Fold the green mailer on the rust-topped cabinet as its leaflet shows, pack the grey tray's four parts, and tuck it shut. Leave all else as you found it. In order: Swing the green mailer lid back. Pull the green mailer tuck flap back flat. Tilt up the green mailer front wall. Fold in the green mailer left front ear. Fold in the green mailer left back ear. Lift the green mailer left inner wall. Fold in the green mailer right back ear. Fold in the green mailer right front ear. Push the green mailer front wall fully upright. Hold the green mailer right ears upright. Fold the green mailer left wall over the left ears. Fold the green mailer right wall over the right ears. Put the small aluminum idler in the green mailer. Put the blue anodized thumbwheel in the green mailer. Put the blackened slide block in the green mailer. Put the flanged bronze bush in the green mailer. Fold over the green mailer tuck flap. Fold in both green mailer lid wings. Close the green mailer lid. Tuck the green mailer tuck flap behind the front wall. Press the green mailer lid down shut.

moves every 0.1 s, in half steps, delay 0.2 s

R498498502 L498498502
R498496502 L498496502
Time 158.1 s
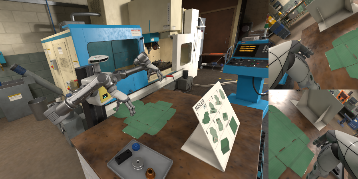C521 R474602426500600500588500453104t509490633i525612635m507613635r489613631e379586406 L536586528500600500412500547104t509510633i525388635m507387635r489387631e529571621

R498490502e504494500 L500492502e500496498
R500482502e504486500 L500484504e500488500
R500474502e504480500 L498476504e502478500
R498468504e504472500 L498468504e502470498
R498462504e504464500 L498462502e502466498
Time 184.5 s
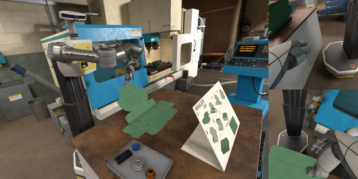C521 R482573508502595468435526572048t513519634i525583635m506583635r489584631e456519433 L459622610471595509500490600038t530396601i528349609m505335611r481344606e437504668

L498498498
hold
hold
R496498498 L494498498
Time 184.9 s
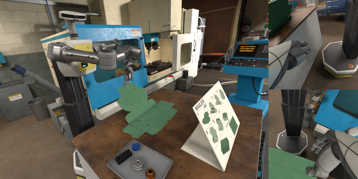C521 R480575510502595468435525572048t513519634i525583635m506583635r489584631e456521434 L458622612470595510500490599038t530396601i528349609m505335611r481344606e437503668

R496498496
L496498498
hold
hold
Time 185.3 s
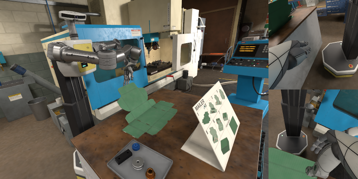C521 R480575509502595468435525572048t513519634i525583635m506583635r489584631e456521433 L458622612470595510500490599038t530396601i528349609m505335611r481344606e436503668

R496518494
R496538490500498500500
R496544488
R498542488
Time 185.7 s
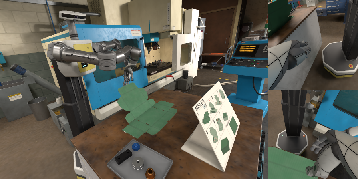C521 R480577509502595468435525572048t513519634i525583635m506583635r489584631e456522433 L458622612470595510500490599038t530396601i528349609m505335611r481344606e436503668

R500538486502500500500
R500534484
R500520488500500500500
R498506494
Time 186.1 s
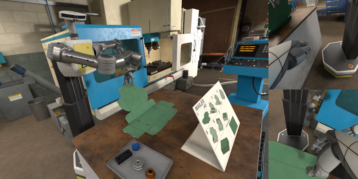C521 R480586506501595469435524572048t513519634i525583635m506583635r489584631e454527432 L458622612470595510500490599038t530396601i528349609m505335611r481344606e436503668

hold
hold
Rt500503500i500497500m500497500r500497500
Rt501504500i500496500m500496500r500495500
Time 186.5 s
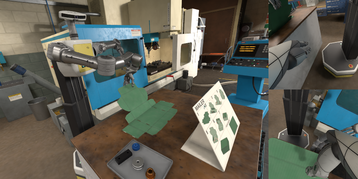C521 R481588505501595469434524571048t513519634i525583635m506583635r489584631e454529432 L458622612470595510500490599038t530396601i528349609m505335611r481344606e436503668

Rt501504500i500496500m500496500r500495500
Rt501504500i500496500m500496500r500495500
Ri500496500m500496500r500495500
Rt500503500i500496500m500496500r500495500
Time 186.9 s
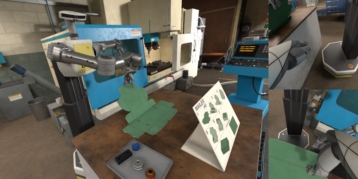C521 R481588505501595469434524571041t514522634i525579635m506579635r489579631e454529431 L458622612470595510500490599038t530396601i528349609m505335611r481344606e436503668

Rt501503500i500496500m500496500r500495500
Rt501503500i500496500m500496500r500495500
Rt501504500i500496500m500496500r500495500
Ri500496500m500496500r500495500
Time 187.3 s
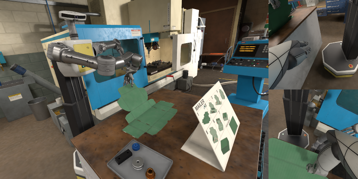C521 R481588505501595469434524571031t515527634i525574635m506574635r489572631e454529431 L458622612470595510500490599038t530396601i528349609m505335611r481344606e436503668

Rt501503500i500496500m500496500r500495500
Rt501504500i500496500m500496500r500495500
Ri500496500m500496500r500495500
Rt501504500i500496500m500496500r500495500
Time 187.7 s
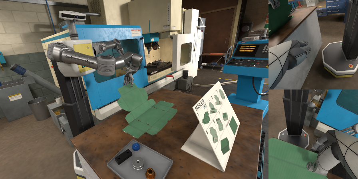C521 R481588505501595469434524571022t515530634i525568635m506568635r489565631e454529431 L458622612470595510500490599038t530396601i528349609m505335611r481344606e436503668

Rt501503500i500496500m500496500r500495500
Rt501504500i500496500m500496500r500495500
Rt501504500i500495500m500496500r500495500
Ri500495500m500496500
